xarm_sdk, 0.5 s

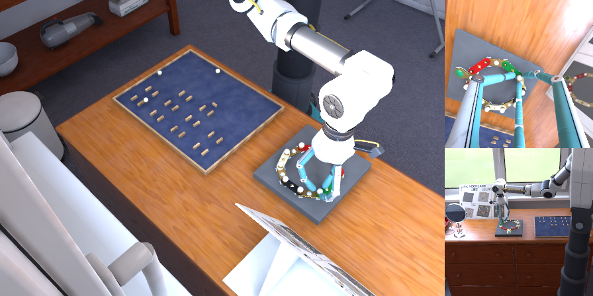R 619 -335 50, 0 0 -100, 27 -96 0, 19, tips 0 -16 199, 14 8 199, -13 8 200. Base. Camera 998 -736 837, -58 24 -78, 42 91 -3
arm.set_servo_cartesian([619.1, -335.3, 50.1, 180.0, -0.1, 15.9])
arm.set_gripper_position(92)
arm.move_thumb(0.0, -16.0, 199.4)
arm.move_index(14.1, 8.2, 199.5)
arm.move_middle(-13.3, 7.9, 199.8)
base.move(0.0, 0.0, 0.0)

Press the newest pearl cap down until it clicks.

arm.set_servo_cartesian([619.8, -335.4, 61.1, 180.0, 0.0, 15.9])
arm.move_thumb(0.0, -15.7, 199.5)
arm.move_index(14.5, 8.1, 199.5)
arm.move_middle(-13.5, 7.6, 199.8)
base.move(0.1, -0.1, 0.0)
